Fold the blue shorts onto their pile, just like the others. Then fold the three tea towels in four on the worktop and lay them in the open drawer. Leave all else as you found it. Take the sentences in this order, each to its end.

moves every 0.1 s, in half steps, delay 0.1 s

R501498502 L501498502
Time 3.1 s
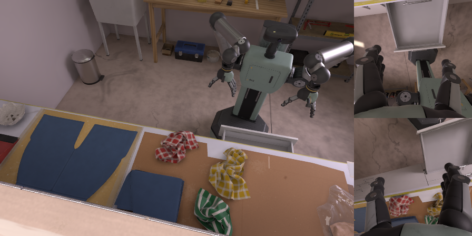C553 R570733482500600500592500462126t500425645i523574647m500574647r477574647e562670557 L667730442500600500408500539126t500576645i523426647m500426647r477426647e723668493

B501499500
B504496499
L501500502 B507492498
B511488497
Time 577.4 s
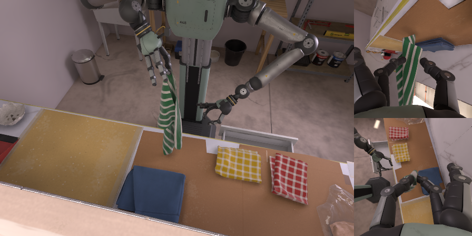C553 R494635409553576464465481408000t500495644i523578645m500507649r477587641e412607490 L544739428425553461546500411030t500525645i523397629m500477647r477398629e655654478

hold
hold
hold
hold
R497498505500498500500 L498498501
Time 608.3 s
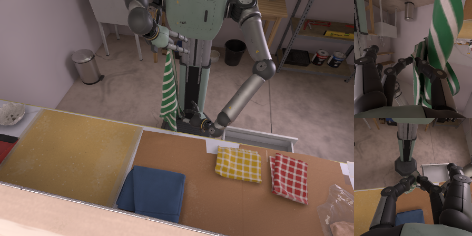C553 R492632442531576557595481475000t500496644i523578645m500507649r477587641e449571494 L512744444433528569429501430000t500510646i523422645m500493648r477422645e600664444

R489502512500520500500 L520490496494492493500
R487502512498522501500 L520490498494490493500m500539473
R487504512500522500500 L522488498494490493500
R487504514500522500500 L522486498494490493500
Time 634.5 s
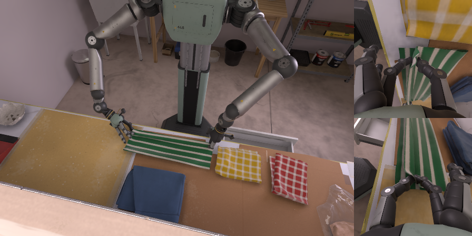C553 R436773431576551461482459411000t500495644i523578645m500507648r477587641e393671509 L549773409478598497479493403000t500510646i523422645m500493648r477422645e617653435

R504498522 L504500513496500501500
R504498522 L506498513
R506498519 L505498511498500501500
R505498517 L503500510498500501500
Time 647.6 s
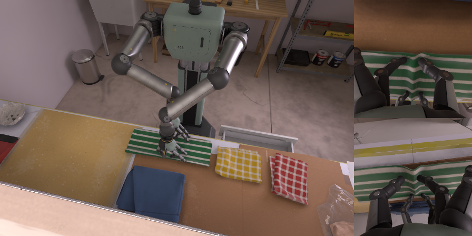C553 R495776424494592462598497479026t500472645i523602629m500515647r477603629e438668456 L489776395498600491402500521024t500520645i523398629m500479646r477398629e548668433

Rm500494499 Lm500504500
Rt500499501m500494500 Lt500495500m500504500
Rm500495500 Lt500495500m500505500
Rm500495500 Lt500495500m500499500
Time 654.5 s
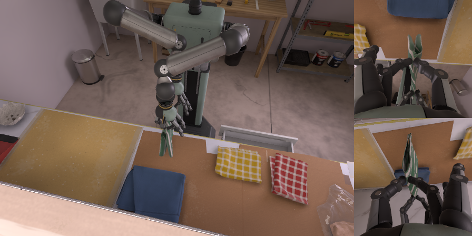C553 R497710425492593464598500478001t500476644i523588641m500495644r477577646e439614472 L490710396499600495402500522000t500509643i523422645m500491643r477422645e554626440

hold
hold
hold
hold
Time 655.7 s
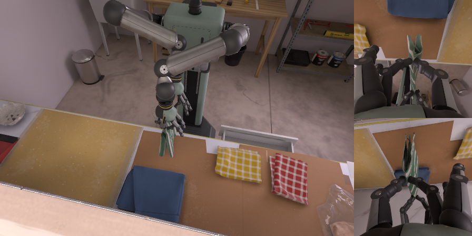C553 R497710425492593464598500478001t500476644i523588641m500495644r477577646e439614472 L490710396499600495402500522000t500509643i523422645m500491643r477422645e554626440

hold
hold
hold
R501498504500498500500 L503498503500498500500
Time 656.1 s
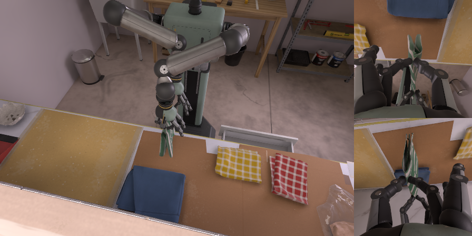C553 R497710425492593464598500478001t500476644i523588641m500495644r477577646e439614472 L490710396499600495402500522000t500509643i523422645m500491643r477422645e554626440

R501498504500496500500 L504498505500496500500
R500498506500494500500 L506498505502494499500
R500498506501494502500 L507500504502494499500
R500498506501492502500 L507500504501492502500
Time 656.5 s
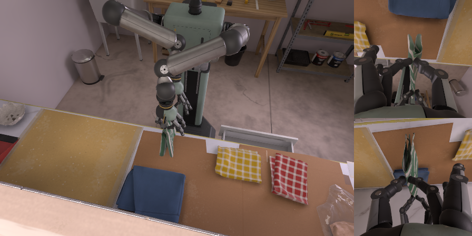C553 R497710426493593463598500482001t500476644i523588641m500495644r477577646e438614472 L490710396499600496402500519000t500509643i523422645m500491643r477422645e554626439

R500498508500492500500 L508498506501492502500e502498499
R501498510500490500500 L509498508502490499500e497494505
R501498510502490499500 L509498508502490499500e497496503
R498498509502488499500 L509498508502490499500e502498501
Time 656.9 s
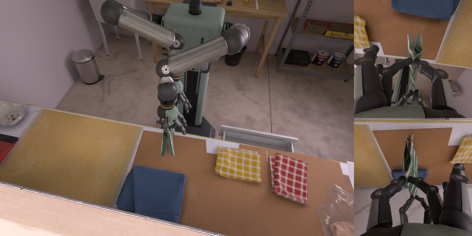C553 R497710427495593463599500489001t500476644i523588641m500495644r477577646e436614473 L492710397499600497401500512000t500509643i523422645m500491643r477422645e555625440

R498500509500488500500 L510498507502488501500e502496501
R499500511500488500500 L513498509504486501500
R501498512502486499500 L514498511504484499500
R500496513502484499500 L514498513502484499500
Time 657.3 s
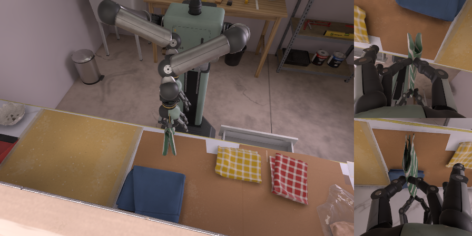C553 R497710428499593464600500498001t500476644i523588641m500495644r477577646e433615474 L494710398499600499400499502000t500509643i523422645m500491643r477422645e557624440

R498498513502482499500 L514498513502484501500e512498497
R498498513502482499500 L514498513504482501500e511492501
R498498515502482501500 L517498514504482499500
R498498515501480502500 L517500516504480499500
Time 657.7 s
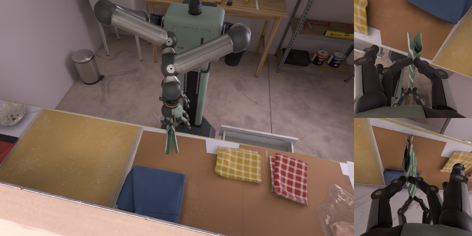C553 R496710431504594466599500511001t500476644i523588641m500495644r477577646e428616476 L496710401499600502401500489000t500509643i523422645m500491643r477422645e560623439

R500498515500478500500 L517500516504478501500
R498498515502480499500 L520498517504480501500
R496500516502480501500t500510497 L520498519505480503500e526496497
R496498516502478501500e481502512 L518500520505478503500e525490499
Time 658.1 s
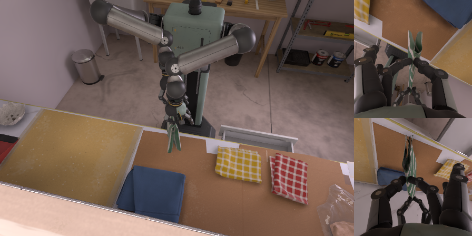C553 R495710434509594468596500527001t500477644i523588641m500495644r477577646e424617479 L500710404499600505404500474000t500509643i523422645m500491643r477422645e565623438

R496498516502478499500e479502514 L519498522504478501500
R494498516502478499500 L519496523504478501500
R494500516502478501500 L519498523505478503500
R496498514501480502500 L519500522505478503500
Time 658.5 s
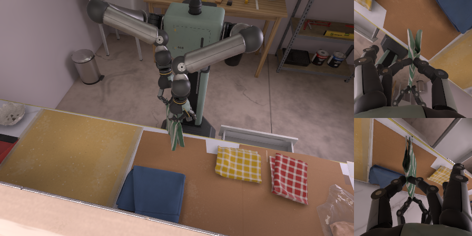C553 R494710437514595471589500545001t500477644i523588641m500495644r477577646e418618482 L504710409496600508410500456000t500509643i523422645m500491643r477422645e574622437

R498498513501480502500t500510497 L519500522504480501500
R498498515502478501500 L518498526504480501500
R499498517502478499500 L518498526503478503500
R498498515502478499500 L518498526503478503500
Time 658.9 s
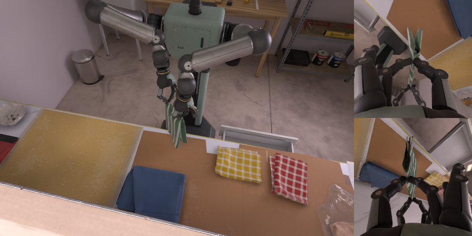C553 R493710440517595475582500557001t500477644i523588641m500496644r477577646e415619484 L507710413493599510417500444000t500509643i523422645m500491643r477422645e579623436

R498500515502478501500 L519498528503478503500
R498500513501478504500 L517500528502478501500
R498498513501480504500 L517500528502478501500
R498498515502480501500 L517500530503478503500
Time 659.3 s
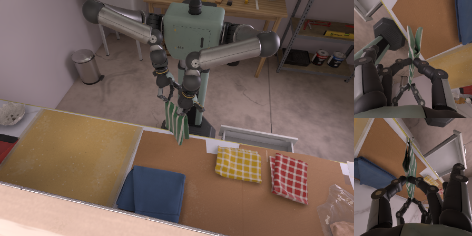C553 R492710443520596479570501571001t500477644i523588641m500496644r477577646e412620486 L511710419489599510430500429000t500509643i523422645m500491643r477422645e590625435

R498500515502478501500 L517500530503480503500
R498500515501478502500e497498505 L518500532503480503500
R500500515501478502500 L518500532502478501500
R502498514502478501500 L516498533502478501500
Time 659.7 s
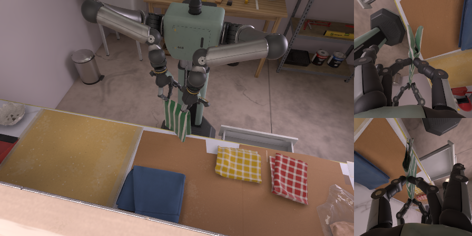C553 R492711445522596483559501581001t500477644i523588641m500496644r477577646e411620487 L515711425486598510441500420000t500509643i523422645m500491643r477422645e596627435

R500500515503478503500 L514500533503478503500
R500502515501478502500 L515500535503478503500
R503502516501480502500 L515502535501480502500
R501500512501488502500 L509500524501488502500
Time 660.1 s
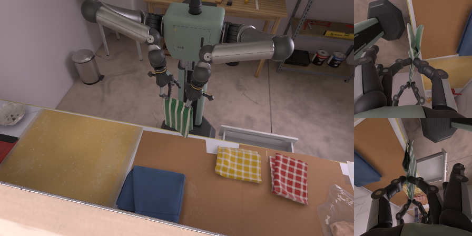C553 R492711448523597488544500590001t500477644i523588641m500496644r477577646e410620488 L518711432482598509455500411000t500509643i523422645m500491643r477422645e603630436

hold
R501498502t500510497
hold
hold
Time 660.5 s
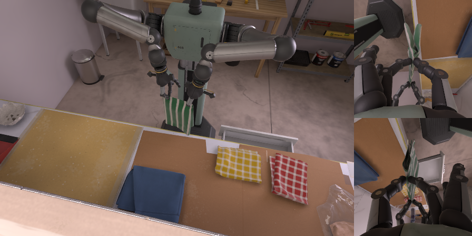C553 R492711449522597490541500591001t500477644i523588641m500496644r477577646e411620487 L518711434481598509458500409000t500509643i523422645m500491643r477422645e606630436

hold
L501498504
hold
hold
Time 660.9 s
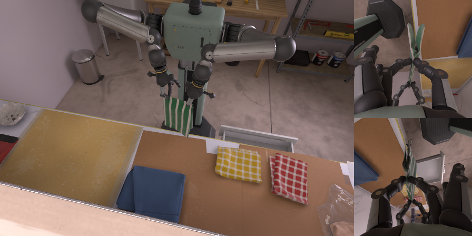C553 R492711449522597490541500591001t500477644i523588641m500496644r477577646e411620487 L518711434481598509458500409000t500509643i523422645m500491643r477422645e605630436

R502502508500490500500 L508502521500490500500e508494506
R502504514501482502500 L513504538500482500500e518502505
R503504518501478502500 L517504543501478502500e522510504
R505506517501478502500 L515506537501478502500e520508503
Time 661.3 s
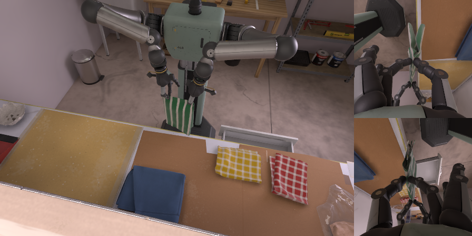C553 R492712451523597492531500595001t500477644i523588641m500496644r477577646e411620487 L521712440480598507468500405000t500509643i523422645m500491643r477422645e609631437

R504510513501478502500 L511510530501478502500
R501514510501480502500 L506516521501480502500
R500534508 L504534513501488502500
R502554508500496500500e507522475 L501552510
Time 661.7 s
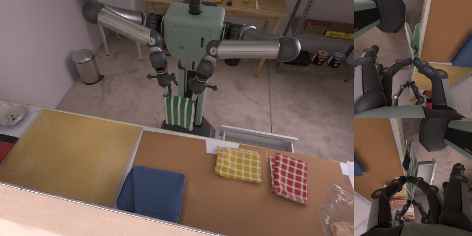C553 R493715453522597496519500598001t500477644i523588641m500496644r477577646e411621486 L522715444478597504481500402000t500509643i523422645m500491643r477422645e611632437

R502562508 L502562508
R499554502t500511497i500501499m500486492r500500499 L501556502
R496538487498504501500t500510497m500488493 L498540486498502501500
R492520467496504501500 L492520465496504501500
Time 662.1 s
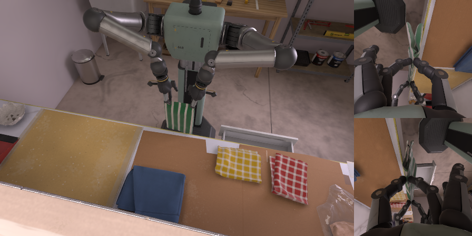C553 R493728453522597496518500598001t500477644i523587641m500496644r477577645e412627481 L522728444478597504481500402000t500509643i523422645m500491643r477422645e610639434

R489512449496504501500 L488510445496504501500
R486510437496504501500 L486508431496504501500e484502496
R485512434496502501500e511508486 L485510429
R486512437e512508484 L485512436
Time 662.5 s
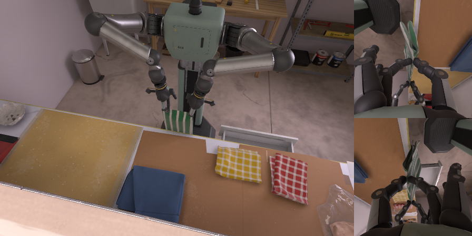C553 R490731439521597493521503598001t500477644i523584643m500496644r477577645e414630477 L519731429477597503478498402000t500509643i523422645m500491643r477422645e607642432

R487514441498502501500e513512481 L487516441498500499500
R488518445e515516481 L488518443
R488522445 L488520443498500501500
R488522443 L488522445
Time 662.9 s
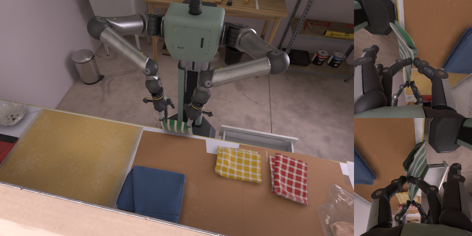C553 R487735428521597492521503598001t500477644i523584643m500496644r477577645e416632474 L516735417478597502478497402000t500509643i523422645m500491643r477422645e603643431

R488524445 L489524447
R487526448 L489526447
R488528451 L490528451
R488532453500500500500 L490532453499500498500
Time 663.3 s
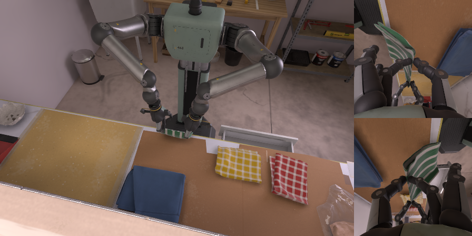C553 R485741415521597492521503598001t500477644i523584643m500496644r477577645e420637469 L513741405477597502478497402000t500509643i523422645m500491643r477422645e598647429

R491536455502500501500 L490534453501500498500
R489538455 L491538455
R490538459e532528474 L493538460
R491538463501500502500e534526475 L494538464502500499500
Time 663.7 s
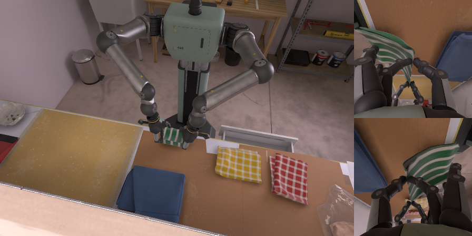C553 R482749404521598494521501598001t500477644i523584643m500496644r477577645e426643464 L511749395479598504478499402000t500509643i523422645m500491643r477422645e590652427

R492536467 L492536467
R493534471502500499500 L493536471499500498500
R492532473 L494534473499500498500
R495532474501500502500 L495532474501498498500
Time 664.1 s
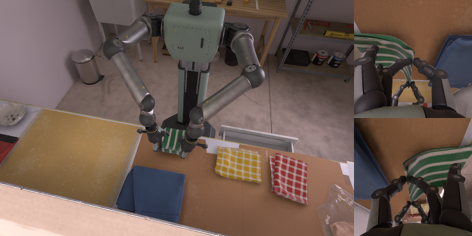C553 R481757397521598496521500598001t500477644i523584643m500496644r477577645e432649459 L509758387480598505478500403000t500509643i523422645m500491643r477422645e582658426

R496530478501500502500e528544483 L496528478
R496526480502500501500e523544485 L496528480499500498500
R495526483e525536486 L497526482
R495524485e530526489 L495524485502500499500
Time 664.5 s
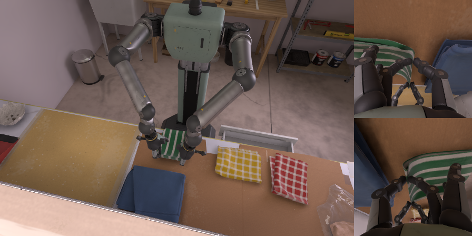C553 R480765391520598498521498598001t500477644i523584643m500496644r477577645e438658456 L508765381481598506478502402000t500509643i523422645m500491643r477422645e572664426

R497522488e530526489 L499520488
R499518488501500502500e530526487 L499520490499500498500
R498518492e525526493 L500518492
R498516494e519526494 L498516494
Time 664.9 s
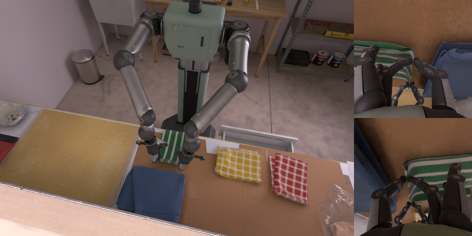C553 R479770388519598499521497598001t500477644i523584643m500496644r477577645e442662454 L508770378482598507478503402000t500509643i523422645m500491643r477422645e567666427

R497506490e517522495 L500506492500500500500
R499508498502500499500e520528496 L499508498
R498506501e517520495 L500504500
hold
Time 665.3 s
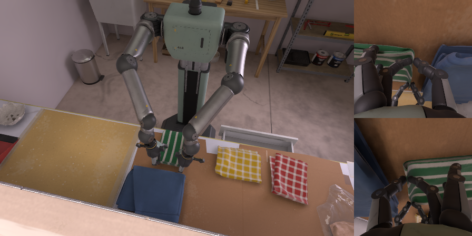C553 R479772386520598499521496598001t500477644i523584643m500496644r477577645e444666454 L507772376482598507478503403000t500509643i523422645m500491643r477422645e564670428

hold
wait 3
R499498504 L502500506
hold
R499498504
